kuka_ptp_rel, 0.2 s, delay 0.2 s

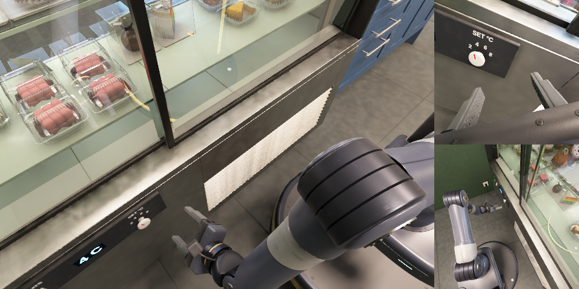R joints 15 67 88 83 -61 116, 502 -317 565, 8 -92 -39, -78 -30 55, 73. Torso joints 243. Camera 556 -81 1235, -34 -46 -82, -77 64 -3

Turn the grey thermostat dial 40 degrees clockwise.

PTP_REL {A1 -1.31, A2 8.39, A3 -11.64, A4 -0.18, A5 -7.63, A6 -0.52}
GRIP(57.6)
